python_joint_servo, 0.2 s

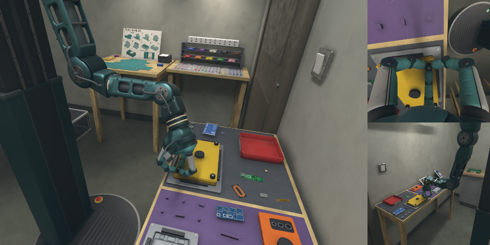R joints 6 8 84 -22 -57 -145, 479 -75 871, 0 0 -100, -82 57 0, 15, tips 0 -16 136, 13 8 137, -14 8 138. Torso joints 829. Base. Camera 585 -542 1305, -18 86 -48, 97 24 6
arm.servo_j([0.100, 0.135, 1.464, -0.385, -1.002, -2.522])
arm.gripper.move(0.015)
arm.move_thumb(0.000, -0.016, 0.136)
arm.move_index(0.013, 0.008, 0.137)
arm.move_middle(-0.014, 0.008, 0.138)
torso.move(0.829)
base.move(0.000, 0.000, 0.000)

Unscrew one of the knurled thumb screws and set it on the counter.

arm.servo_j([0.036, 0.209, 1.361, -0.620, -1.233, -2.004])
arm.gripper.move(0.021)
arm.move_thumb(0.000, -0.020, 0.136)
arm.move_index(0.017, 0.010, 0.136)
arm.move_middle(-0.017, 0.010, 0.136)
